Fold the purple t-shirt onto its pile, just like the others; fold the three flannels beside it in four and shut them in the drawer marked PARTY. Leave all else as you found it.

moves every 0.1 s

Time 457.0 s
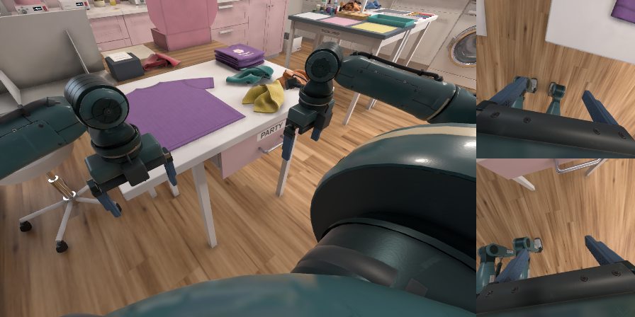C544 R541589354500600499577500563110e603545314 L451587314499600500577500564110e403541257 E461544

hold
R500498500 L500498500
R500492500e500492500 L500492500e500492500
R500484500e500483500 L500483500e500483500
R500477500e500478500 L500477500e500478500
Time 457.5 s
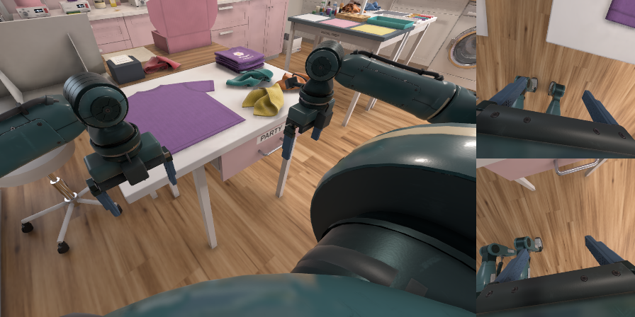C544 R541588354500600499577500563110e603546314 L451586314499600500577500564110e403542257 E461544

R500473500e499478501 L500474500e500476500
R500474500e500478500 L500475500e500476500
R500478500e500477500 L500477500e500477500
R500479500e500477500 L500478500e500478500
R500478500e500478500 L500478500e500478500
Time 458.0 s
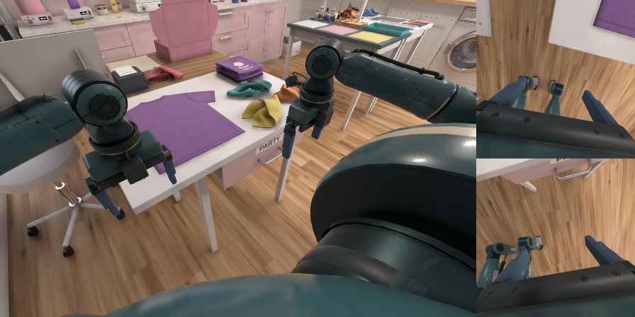C544 R541587354500600499577500563110e603546315 L451585314499600500577500564110e403541258 E461544

R500478500e500479500 L500479500e500479500
R500482500e500479499 L500482500e500480500
R500489500e501483499 L500489500e500485500
hold
hold
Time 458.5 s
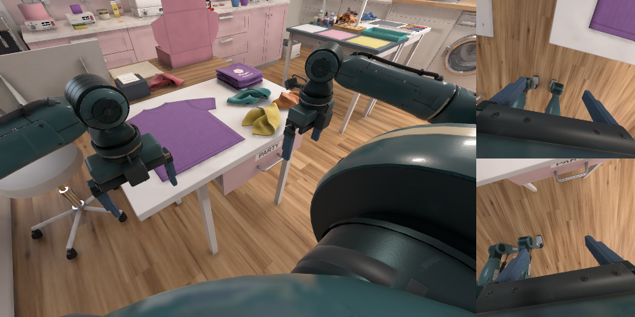C544 R541589354500600499577500563110e603545314 L451587314499600500577500564110e403541258 E461544

hold
hold
hold
B501499499
B507496494
B515490487
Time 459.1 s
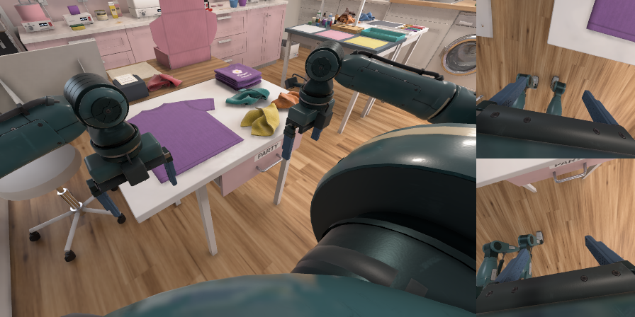C544 R541588354500600500577500563110e603545315 L451586314499600501577500564110e403541257 E461544

B524484479
B532478472
B539474466
B545470461
B549466457
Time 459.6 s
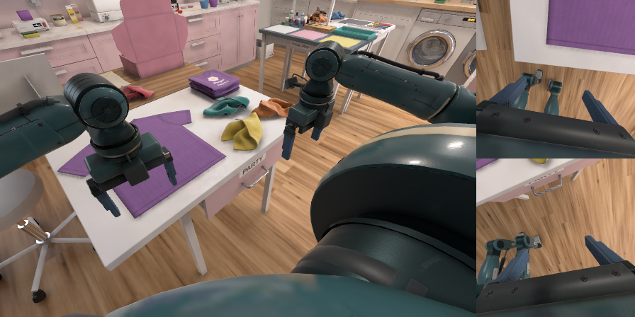C544 R541588354500600500577500563110e602545313 L451586314499600500577500564110e403541253 E461544

B552463453
B553462452
B554462452
B553463453
B550465455
